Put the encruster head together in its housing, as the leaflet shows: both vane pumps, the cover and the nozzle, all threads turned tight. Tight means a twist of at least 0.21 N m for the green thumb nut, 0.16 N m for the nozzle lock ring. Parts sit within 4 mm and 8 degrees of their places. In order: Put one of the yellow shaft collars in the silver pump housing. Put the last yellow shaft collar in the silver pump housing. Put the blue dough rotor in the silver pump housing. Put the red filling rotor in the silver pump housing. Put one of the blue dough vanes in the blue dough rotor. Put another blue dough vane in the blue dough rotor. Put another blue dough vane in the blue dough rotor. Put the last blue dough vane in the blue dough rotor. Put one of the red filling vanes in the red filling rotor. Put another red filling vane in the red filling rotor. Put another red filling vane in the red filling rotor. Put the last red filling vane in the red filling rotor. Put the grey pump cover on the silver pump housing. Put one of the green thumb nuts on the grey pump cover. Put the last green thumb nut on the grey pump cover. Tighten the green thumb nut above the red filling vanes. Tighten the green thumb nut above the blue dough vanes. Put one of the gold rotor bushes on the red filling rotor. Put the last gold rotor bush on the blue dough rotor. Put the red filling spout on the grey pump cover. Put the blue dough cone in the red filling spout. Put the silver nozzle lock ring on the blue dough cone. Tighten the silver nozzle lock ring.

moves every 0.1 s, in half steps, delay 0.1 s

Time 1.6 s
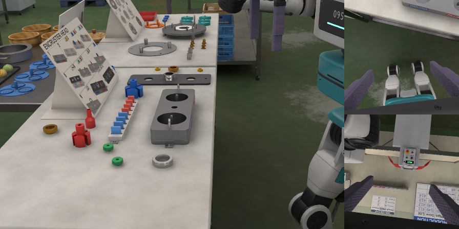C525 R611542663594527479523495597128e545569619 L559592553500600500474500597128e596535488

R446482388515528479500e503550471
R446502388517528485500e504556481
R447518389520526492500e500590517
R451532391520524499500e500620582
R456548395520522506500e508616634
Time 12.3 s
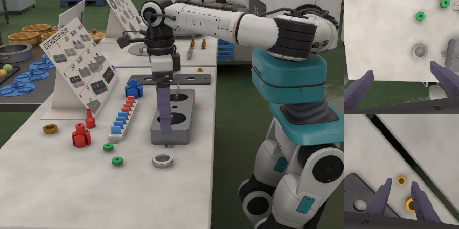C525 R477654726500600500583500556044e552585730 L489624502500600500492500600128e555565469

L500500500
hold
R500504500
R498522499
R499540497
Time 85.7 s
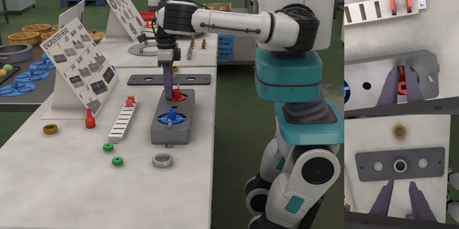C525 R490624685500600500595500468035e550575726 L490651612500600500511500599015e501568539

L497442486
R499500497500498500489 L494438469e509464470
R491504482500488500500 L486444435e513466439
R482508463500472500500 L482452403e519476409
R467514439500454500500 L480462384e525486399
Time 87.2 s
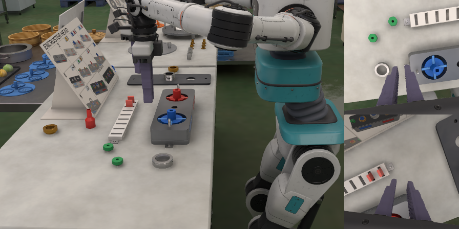C525 R464637636501600500559499581024e518579687 L477625538500600501511499599015e528563483

R455536416499436502500 L480494387
R466534440501454503500 L483496411
R479530464501472503500 L489498442e518502488
R489518485499486502500 L495498472e507492497
R495508497 L497498491e503494499
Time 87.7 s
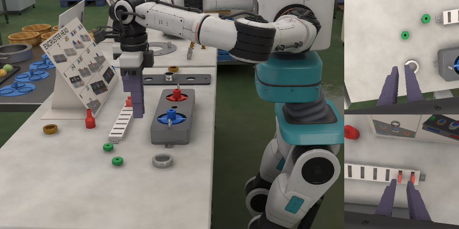C525 R455646617501600501513499599024e513581663 L472624512500600501511499599015e537567475

R498502499499500502500 Le500500500
hold
hold
hold
R499520502
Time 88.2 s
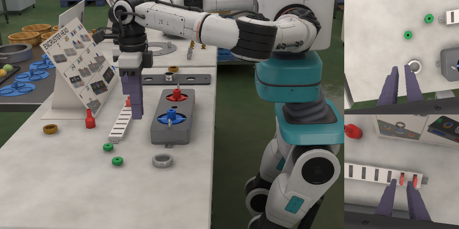C525 R454647616500600500511500599024e513582662 L472624511500600500511500599015e537566475

R499540502
R499544502
R497534501500500500476
R500520500
hold
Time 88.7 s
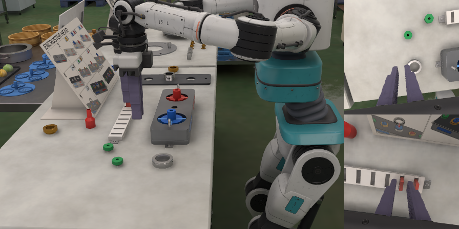C525 R454655617501600500511500599024e513586662 L472624511500600500511500599015e537566475

hold
hold
hold
R500496500
R500480500
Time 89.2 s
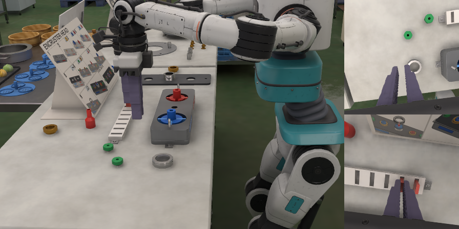C525 R454656617500600500511500599007e513586662 L472624511500600500511500599015e537566475

R504462501500504500500
R521448502500520500500
R537444503500538500500
R551450503500554500500
R560460504499562497500
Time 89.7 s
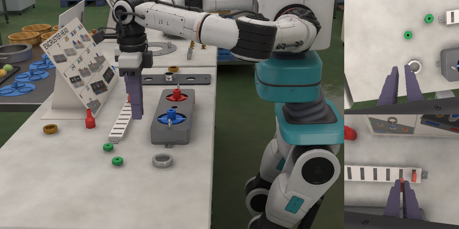C525 R458645617500600500526500597007e513582668 L472624511500600500511500599015e537566475

R564468505499564497500
R564472505499566497500
R565478503499566497500
R565484503499566497500
R564488505501566498500
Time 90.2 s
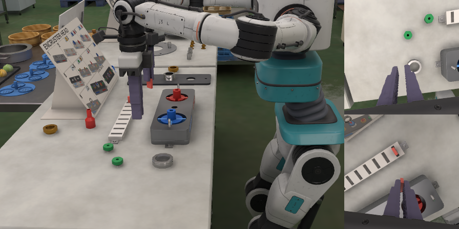C525 R475637618500600500576500565007e516579681 L472624511500600500511500599015e537566475

R564488505501566498500
R564492505499566497500
R563500504498564499500
R552516502500554500500
R538530501501540498500
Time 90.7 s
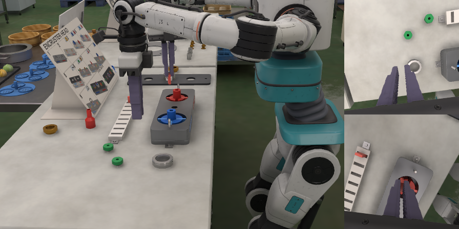C525 R493634620499600500600501508007e519579689 L472624511500600500511500599015e537566475

R520536499499522497500
R505532496
R499522497
R499512497
hold
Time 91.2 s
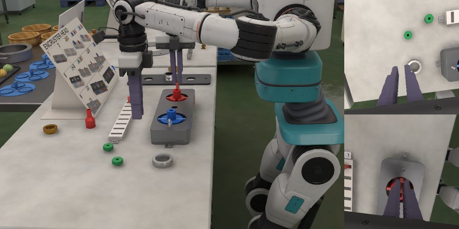C525 R498642619500600500599500489007e520583691 L472624511500600500511500599015e537566475

hold
hold
R499508497
R499516497
R499518497
R501516498500498500500
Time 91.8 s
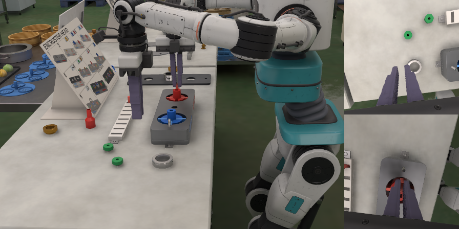C525 R498644619500600500599500489007e519584690 L472624511500600500511500599015e537566475

R500510500
hold
hold
hold
R500510500
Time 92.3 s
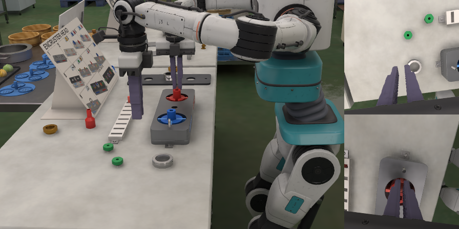C525 R498647619500600500600500490007e519585690 L472624511500600500511500599015e537566475

R500520500
R500522500
R500518500500500500510
R500510500500500500508
hold
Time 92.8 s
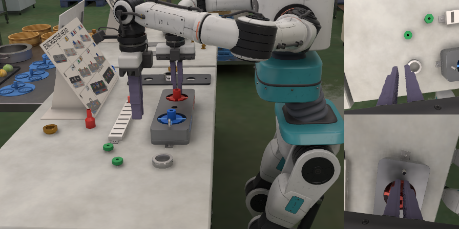C525 R498651619500600500600500490007e520587690 L472624511500600500511500599015e537566475

R500500500
R500496500
R500480500
R497464501500498500509
R484456502500484500500
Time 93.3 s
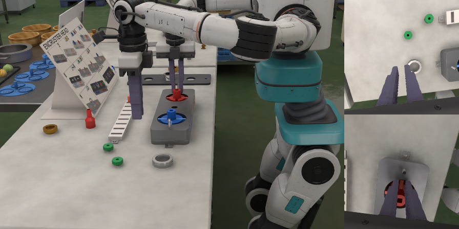C525 R497648619500600500600500490015e520587690 L472624511500600500511500599015e537566475

R468458505500466500500
R454470507500450500500
R444488511500438500500
R440498510500434500500
R440502510500432500500
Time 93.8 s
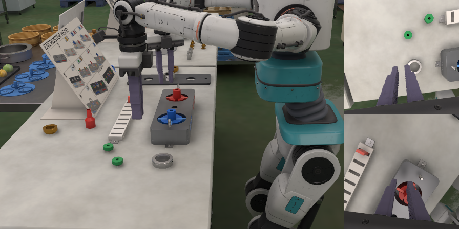C525 R486641621501600500595500532024e518582688 L472624511500600500511500599015e537566475

R440506510502432501500
R440508510501434503500
R437510510499434502500
R438512509499432502500
R440514510501432503500
